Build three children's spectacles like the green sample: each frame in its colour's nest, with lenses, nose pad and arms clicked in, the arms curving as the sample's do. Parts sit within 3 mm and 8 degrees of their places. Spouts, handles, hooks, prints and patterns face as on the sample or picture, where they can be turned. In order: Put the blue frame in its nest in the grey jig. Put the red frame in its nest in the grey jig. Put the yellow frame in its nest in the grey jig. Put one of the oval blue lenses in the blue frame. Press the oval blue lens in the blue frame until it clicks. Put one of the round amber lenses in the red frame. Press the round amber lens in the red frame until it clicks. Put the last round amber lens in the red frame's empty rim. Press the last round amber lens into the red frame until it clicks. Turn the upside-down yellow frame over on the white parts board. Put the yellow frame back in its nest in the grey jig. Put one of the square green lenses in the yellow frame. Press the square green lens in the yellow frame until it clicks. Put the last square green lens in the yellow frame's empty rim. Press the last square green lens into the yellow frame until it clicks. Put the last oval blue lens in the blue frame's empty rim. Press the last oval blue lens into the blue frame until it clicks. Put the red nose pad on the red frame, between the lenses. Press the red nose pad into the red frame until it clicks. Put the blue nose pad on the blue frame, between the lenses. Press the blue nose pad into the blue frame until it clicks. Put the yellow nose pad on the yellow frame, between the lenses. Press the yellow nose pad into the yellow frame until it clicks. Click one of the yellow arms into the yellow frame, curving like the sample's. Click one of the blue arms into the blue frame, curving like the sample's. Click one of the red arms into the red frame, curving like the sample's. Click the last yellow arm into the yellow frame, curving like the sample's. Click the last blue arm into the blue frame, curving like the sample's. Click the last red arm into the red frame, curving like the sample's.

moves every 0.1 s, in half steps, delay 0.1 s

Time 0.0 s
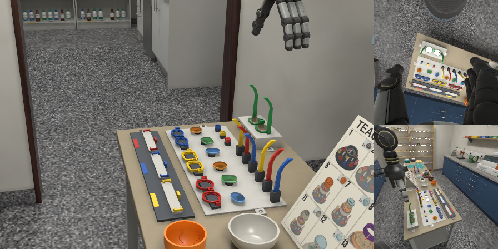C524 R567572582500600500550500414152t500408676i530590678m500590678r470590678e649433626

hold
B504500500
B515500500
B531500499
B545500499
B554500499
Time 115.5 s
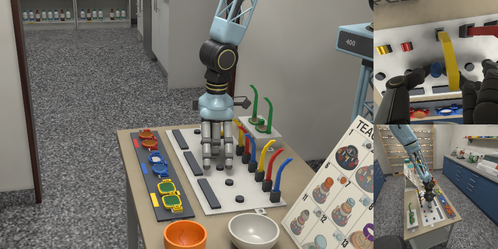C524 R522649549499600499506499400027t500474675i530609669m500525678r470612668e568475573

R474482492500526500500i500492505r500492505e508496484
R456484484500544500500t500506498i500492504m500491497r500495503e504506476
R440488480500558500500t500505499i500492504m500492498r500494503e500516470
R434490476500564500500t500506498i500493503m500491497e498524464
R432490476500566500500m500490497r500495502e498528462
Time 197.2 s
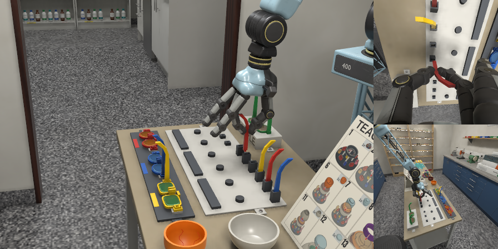C524 R542626539491600498403490476001t500487674i530604673m500512677r470607670e610462565

R412498518i500504498r500492504
R400502522
R396502524498500502500
R394502524i500501499r500496502
R394500524500500502500i500498501r500496502
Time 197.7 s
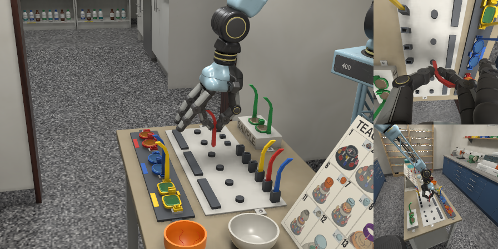C524 R519626543491600497403490476001t500487674i530607671m500512677r470599675e599468567

R394500522e448540502
R394502522i500496502e448542502
R396502524
R400502524i500496502
R414504520i500496502
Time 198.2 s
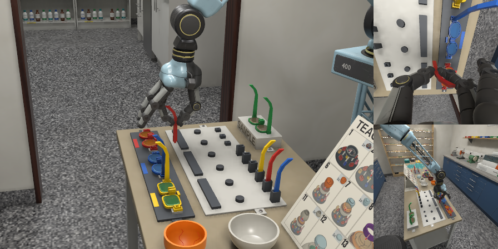C524 R489627550491600498403490476001t500487674i530603673m500512677r470595676e581481569

R432506514
R458510508500500504500i500496502
R478512504
R494510502
R498504502i500498501
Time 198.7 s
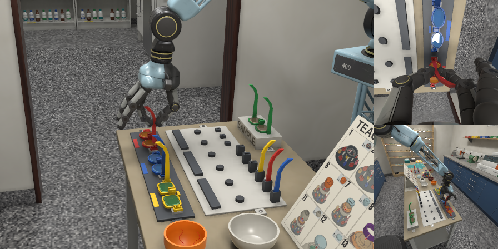C524 R479629552489599498403489476001t500487674i530598675m500512677r470595676e575488570

hold
hold
hold
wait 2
R500506500500500498500
R500514500500500496500
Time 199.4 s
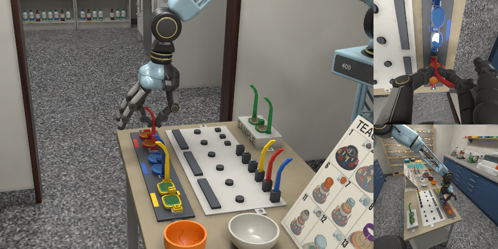C524 R479630552489599498403489476001t500487674i530597676m500512677r470595676e574488570

R500518500
R500518500
R502516500
R500516500
R500520500
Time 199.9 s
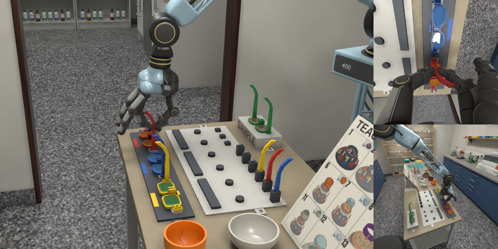C524 R479633552491600498403490476001t500487674i530597676m500512677r470595676e573490570

R502524500
hold
hold
R500516498
R500510500t500528485i500499500m500456472
R500504500t500510496m500483493
